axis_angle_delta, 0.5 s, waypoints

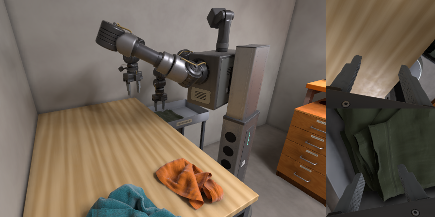R 495 41 759, 0 0 -100, -27 -96 0, 54. L 414 333 981, 0 -1 -100, 7 -100 1, 61. Base. Camera -457 951 1320, 65 -65 -39, -71 -71 0

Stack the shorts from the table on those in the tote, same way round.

right position: -1.5 1.6 -6.5; rotation: -0.20 0.07 0.98 0.3; gripper: 5.7
left position: 0.0 0.0 0.0
base: 0.0 0.0 0.0
